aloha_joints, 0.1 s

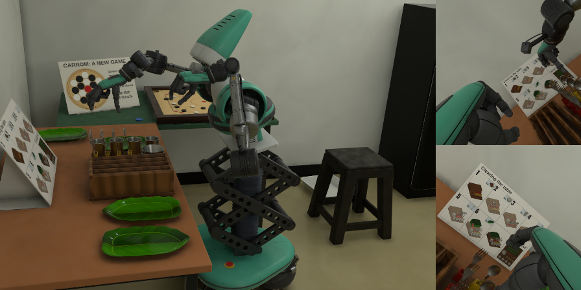R joints 123 3 -82 78 59 -87 72, 601 125 264, 19 1 -98, 98 5 19, 87, tips 15 -6 124, 23 95 126, 6 96 125, -10 40 66, -21 39 59. L joints 40 59 49 140 86 -105 24, 370 331 350, 47 -9 -88, -87 14 -48, 8, tips 15 -30 125, 15 -63 126, 7 -44 74, -10 -40 66, -21 -39 59. Torso joints 132. Base. Camera 673 1929 816, -26 -90 -36, -96 26 4
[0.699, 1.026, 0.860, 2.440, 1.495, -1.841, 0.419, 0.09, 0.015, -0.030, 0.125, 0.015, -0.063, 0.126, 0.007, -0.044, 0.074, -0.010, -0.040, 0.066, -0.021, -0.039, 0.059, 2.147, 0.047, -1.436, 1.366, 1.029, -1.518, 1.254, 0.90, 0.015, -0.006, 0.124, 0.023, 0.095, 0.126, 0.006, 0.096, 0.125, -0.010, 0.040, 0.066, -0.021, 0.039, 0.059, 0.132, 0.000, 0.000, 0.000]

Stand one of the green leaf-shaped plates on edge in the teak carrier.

[0.696, 1.022, 0.859, 2.443, 1.492, -1.841, 0.418, 0.09, 0.015, -0.030, 0.125, 0.015, -0.064, 0.126, 0.007, -0.044, 0.074, -0.010, -0.040, 0.066, -0.022, -0.040, 0.059, 2.083, 0.253, -1.405, 1.537, 1.114, -1.420, 1.069, 0.71, 0.015, 0.003, 0.125, 0.024, 0.085, 0.125, 0.006, 0.084, 0.125, -0.010, 0.040, 0.065, -0.021, 0.039, 0.059, 0.133, 0.000, 0.000, 0.000]
